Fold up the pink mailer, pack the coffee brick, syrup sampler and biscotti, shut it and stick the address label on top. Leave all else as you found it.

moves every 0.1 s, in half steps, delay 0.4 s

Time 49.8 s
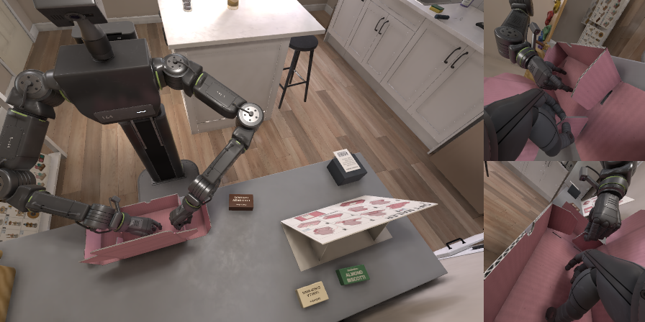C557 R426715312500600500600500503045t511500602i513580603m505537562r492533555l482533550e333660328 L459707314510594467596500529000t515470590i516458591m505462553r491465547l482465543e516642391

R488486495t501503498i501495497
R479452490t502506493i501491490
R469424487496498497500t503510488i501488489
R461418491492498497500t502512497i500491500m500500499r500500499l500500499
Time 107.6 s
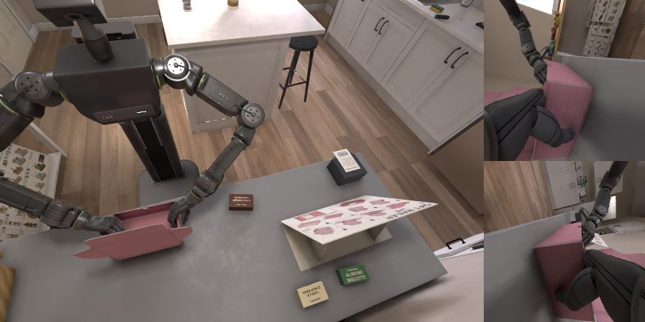C557 R401711303535580450591483537009t511527602i517549604m503549604r489550602l476551592e302650340 L454711318496580441597517517016t513475604i518447606m503446605r489446602l477444592e518650402

R501490502t502491502i500507501m500507501r500507500l500507499 L502504504
R502488504t501498501l501504499 L502500504
R500482504i500502500 L500492504
R500454509 L500460504
R496424513t500499500i500503500m500502500r500502500l500502500 L500426504t500502500i500497500m500498500r500497500l500498500
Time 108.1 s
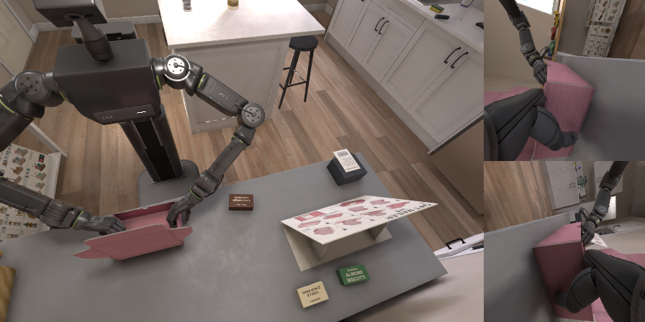C557 R401710303535580450591483537026t512520604i517558605m503559605r489557602l476559592e302650340 L455711318496580440597517517029t513481604i518440606m503439605r489439602l477437592e518650402

R489408517502502499500t500493500i500508500m500508500r500507500l500506500 L505404504t500508500i500492500m500492500r500492500l501494500
R481410519506506499500t500487500i500513500m500513500r500513500l500512500 L511406508498496501500t500513500i500487500m500487500r500487500l500487499
R473432516514516497500t500483500i500516500m500516500r500515500l500514499 L524430512504484500500t500517500i500483500m500483500r500485500l500485497
R467454515523526497500t500483500i500516500m500516500r500516500l500513497 L536456517510472502500t500518500i500485500m500482500r500483500l499484495
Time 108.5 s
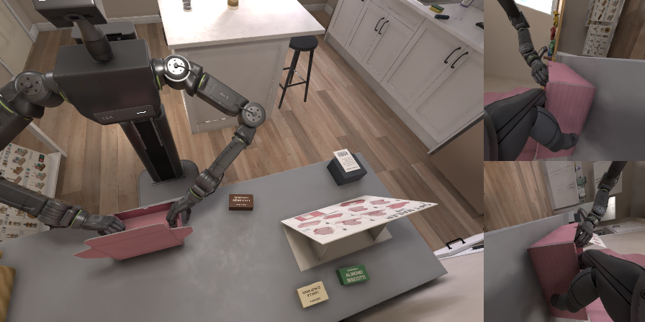C557 R401707303535579450591483537031t513517605i517561605m503561606r489562602l477563591e301648340 L455709318497580439597517516032t513483604i518439606m503438605r489438602l477436592e519649403

R462472513529532496500r500511500 L549478520514460502500t500514499i500487499r500489500
R457480513533534494500l500506497 L557492522514456502500t500508499r500493500
R453484513533534494500 L562498524514454502500r500496500
R450484512533536494500l500502499 L563498526515454503500
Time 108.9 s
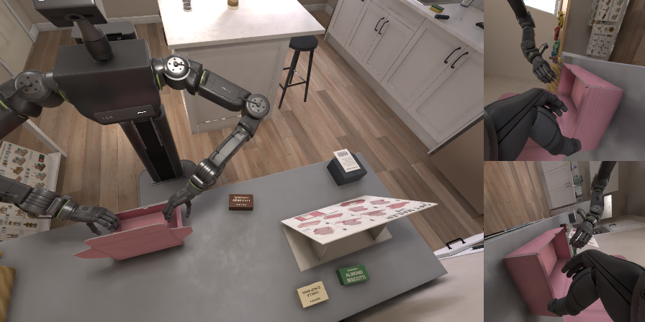C557 R398692306534581452592482533054t513506605i517573605m503573606r489574602l477575591e295642343 L457694319499579439597516519055t512494605i518426606m503426605r489426602l477425591e522642407

R450484512531536495500 L564498528514456506500
R449484511531536495500 L566500527515456508500
R449486511532534497500 L566500527515456508500
R450486512534534496500 L565498525514454509500
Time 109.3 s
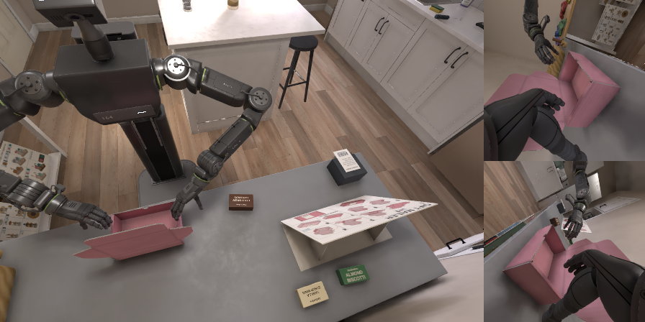C557 R391688308528588461596475511076t513495605i517584605m503584606r489584602l477584588e290638348 L466692323512584447589514543081t512508604i518414605m503414605r489414602l476414587e524641414

R450484512534534496500 L565498525513454507500
R447484511531536495500 L565498525513454507500
R447484511531536495500 L566500527514456506500
R447484511531536495500 L566500527515456508500
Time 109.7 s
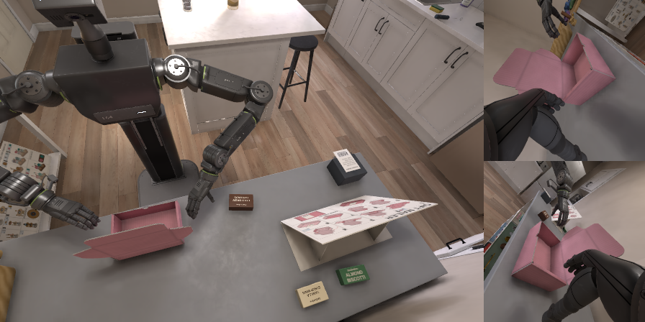C557 R382686310524593473595472485077t513495605i517584605m503584606r489584602l477584588e284633355 L478692327520589460574513566081t512508604i518413605m503414605r489413602l476414587e525640421

R450484512534534496500 L567500526514456509500
R450486512534534496500 L567500526512456510500
R447486511534536496500 L567502526510454511500
R447486511531536495500 L567504526511454512500
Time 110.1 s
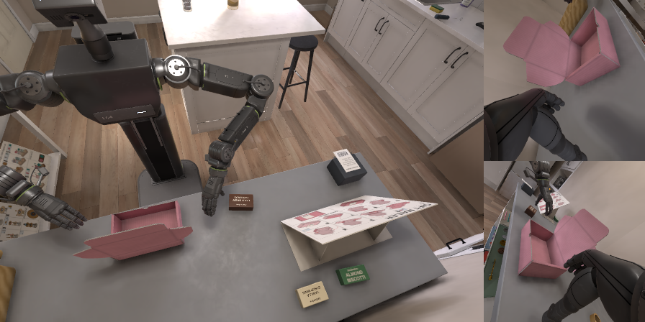C557 R373683312522597487588474460077t513495605i517584605m503584606r489584602l477584588e280627362 L489692332525593473553510584081t512508604i518413605m503414605r489413602l476414587e526637427

R447484511531536495500 L565506525511454512500
R447484511531534495500 L562512524508458512500
R447486511532534497500 L549534520506468508500
R449486511531532495500 L532552515503478505500
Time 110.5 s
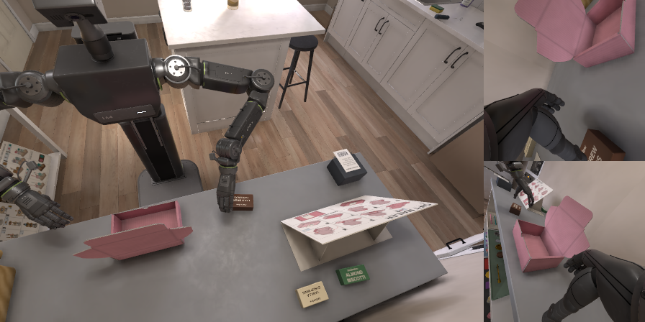C557 R365681315524597501577482439077t513495605i517584605m503584606r489584602l477584588e277620369 L501692336525596487529505596081t512508604i518413605m503414605r489413602l476414587e526634431

R464490509521524498500e496486527 L516548510
L507526505501496502500
R495498503504504500500
hold
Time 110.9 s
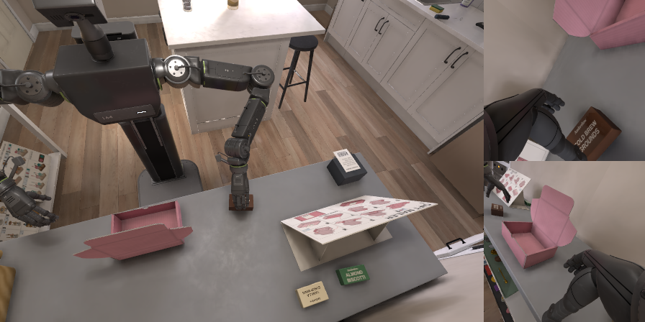C557 R356678317529595514562493422077t513495605i517584605m503584606r489584602l477584588e276614376 L512694340520598498504501600081t512508604i518413605m503414605r489413602l476414587e526632434

hold
hold
hold
hold
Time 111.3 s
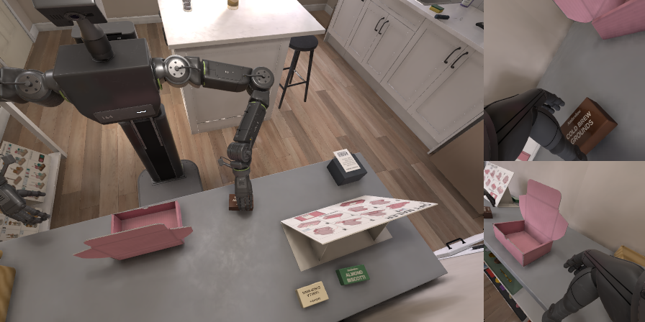C557 R351677318532593520553500415077t513495605i517584605m503584606r489584602l477584588e275612379 L514700341518598500499500600081t512508604i518413605m503414605r489413602l476414587e526634433

R497498504 L501498502
L502498504
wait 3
L500520500
L500540500500498500500
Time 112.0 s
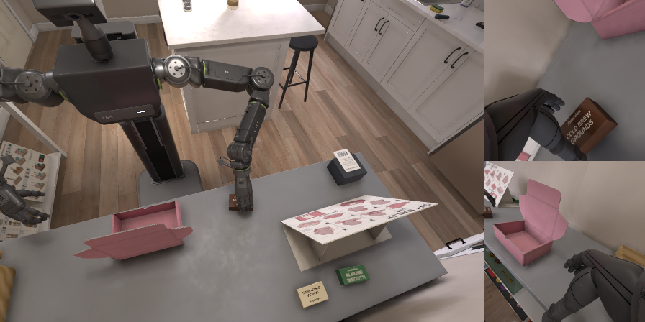C557 R351677318532593520553500415077t513495605i517584605m503584606r489584602l477584588e275612380 L514700341518598500499500600081t512508604i518413605m503414605r489413602l476414587e526634433

L500556500
L500556500
L500540500
hold
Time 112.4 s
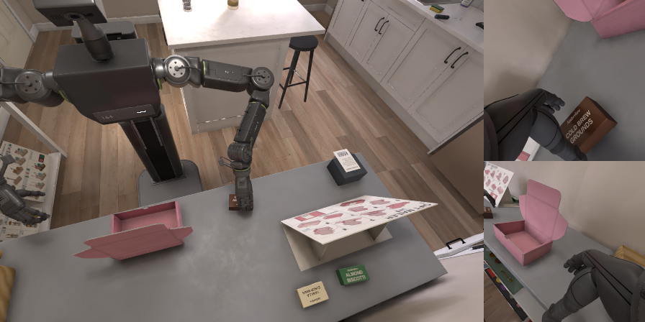C557 R351677318532593520553500415077t513495605i517584605m503584606r489584602l477584588e275612380 L514702341518598500499500600081t512508604i518413605m503414605r489413602l476414587e526634433

hold
L499500503t500495500i500504500m500503500r500503500l500502501
Lt500489500i500510500m500509500r500508500l501506503
Lt500486500i500513500m500512500r500512500l501509504
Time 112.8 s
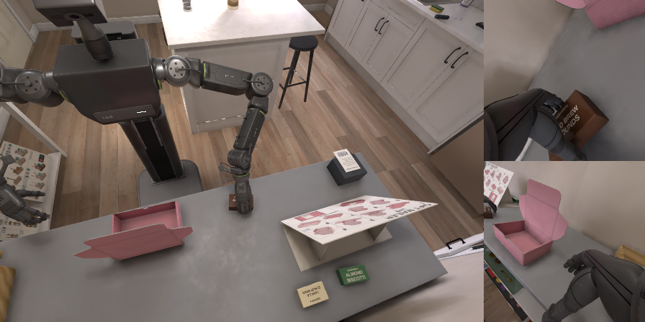C557 R351677318532593520553500415077t513495605i517584605m503584606r489584602l477584588e275612380 L514711341518598501498500600081t512508604i518413605m503414605r489413602l476414587e525638431

Lt500487500i500512500m500512500r500512500l501508503
Lt500489500i500512500m500512500r500512500l500510502
Lt500499500i500501500m500505500r500510500l500508501
Lt500493500i500503500m500501500r500502500
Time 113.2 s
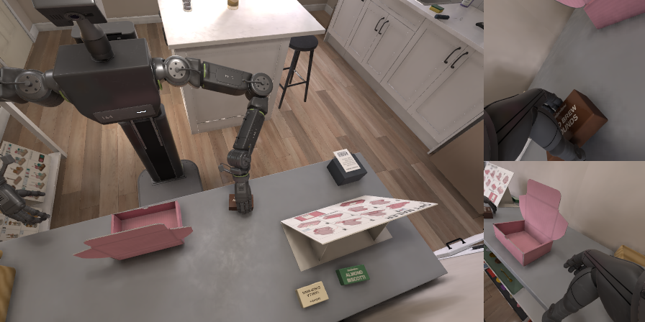C557 R351677318532593520553500415077t513495605i517584605m503584606r489584602l477584588e275612380 L514711341518598500498500600069t512501604i518420605m503419605r489418602l477418589e525638431

Lt501480499i500507500m500501500
Lt501470495i500512499m500503499r500501500
Lt501469495i500514499m500505499l500502500
Li500516499m500508499
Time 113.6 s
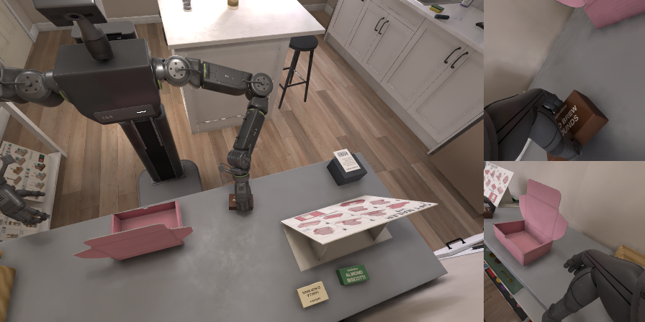C557 R351677318532593520553500415077t513495605i517584605m503584606r489584602l477584588e275612380 L514711341518598500498500600055t513496604i518428605m503429605r489430602l477430592e525638431

Ll500503501
Ll500504501
Lt500471494l500503500
Ll501502500
hold
